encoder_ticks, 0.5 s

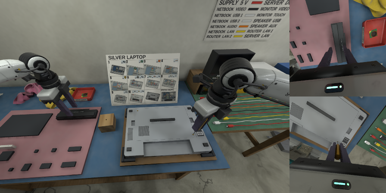R joints 79 56 -77 123 -93 97 -138, 374 -223 935, 0 0 -100, 41 -91 0, 17. L joints 94 61 -100 90 -88 83 -58, 490 377 902, 0 0 -100, 100 5 0, 46. Torso joints 364. Base. Head 0 45. Camera 151 0 1336, 71 0 -71, 0 -100 0
2952,2687,1173,3453,993,3151,480,17,3117,2738,905,3068,1046,2991,1386,46,364,0,0,2048,2047,2560

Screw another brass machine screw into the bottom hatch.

2951,2689,1166,3452,990,3144,1251,0,3118,2737,905,3065,1048,2993,1385,46,363,0,0,2048,2047,2560
